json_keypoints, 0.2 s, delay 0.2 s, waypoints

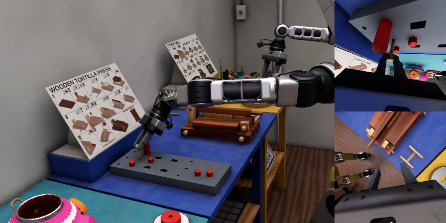R 520 -43 232, 0 34 -94, 100 0 0, 56. L 464 619 97, -8 71 -70, -99 -12 -1, 19. Base. Camera -711 977 643, 87 -36 -33, -41 -91 -9
{"right": {"points": [520.7, -84.6, 345.1, 482.4, -43.2, 232.6, 558.3, -43.3, 232.3]}, "left": {"points": [473.1, 534.4, 181.5, 444.2, 617.0, 97.0, 483.4, 621.8, 97.6]}, "base": [0.0, 0.0, 0.000]}

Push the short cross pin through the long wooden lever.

{"right": {"points": [520.2, -84.9, 345.3, 482.0, -43.2, 232.9, 557.9, -43.3, 232.6]}, "left": {"points": [473.5, 535.2, 210.7, 453.9, 618.2, 125.7, 473.8, 620.6, 125.8]}, "base": [0.0, -0.1, 0.000]}
